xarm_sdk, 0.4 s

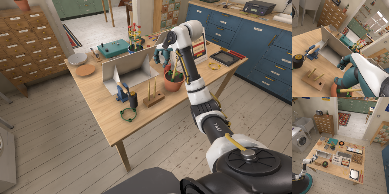R 559 -382 286, 5 2 -100, 98 20 6, 30, tips 15 24 125, 24 69 125, 7 70 125, -10 40 66, -22 39 60. Base. Head -27 47. Camera 74 -41 671, 59 -31 -74, -45 -89 1
arm.set_servo_cartesian([559.3, -381.9, 286.4, 176.8, -0.3, 101.5])
arm.set_gripper_position(268)
arm.move_thumb(14.5, 24.3, 124.8)
arm.move_index(23.7, 69.3, 125.5)
arm.move_middle(6.6, 69.8, 125.1)
arm.move_ring(-9.6, 40.3, 65.8)
arm.move_little(-21.6, 39.0, 59.8)
base.move(0.0, 0.0, 0.0)
head.move(-27.0, 46.7)

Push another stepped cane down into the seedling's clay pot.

arm.set_servo_cartesian([554.3, -352.6, 241.7, 176.9, -0.2, 103.6])
arm.move_thumb(14.5, 24.4, 124.8)
arm.move_index(23.6, 70.1, 125.4)
arm.move_middle(6.6, 69.9, 125.1)
arm.move_ring(-9.7, 40.4, 65.8)
arm.move_little(-21.2, 38.8, 59.0)
base.move(0.2, 0.0, 0.0)
